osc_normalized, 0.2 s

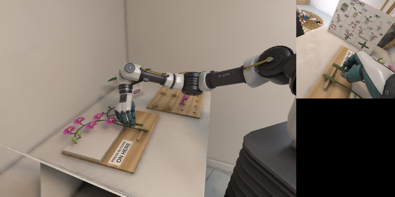R 423 -463 885, -23 16 -96, 58 82 0, 4, tips 16 36 124, 22 57 126, 4 53 125, -12 51 122, -27 51 110. Base. Camera 584 136 1333, -32 -83 -46, -94 35 2

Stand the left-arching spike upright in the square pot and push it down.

[0.072, -0.026, 0.217, -0.078, -0.082, -0.020, 1.00, 0.000, 0.000, 0.000, 0.000, 0.000, 0.000, 0.000, 0.000, 0.000, 0.000, 0.000, 0.000, 0.000, 0.000, 0.000, 0.000, 0.000, 0.000]
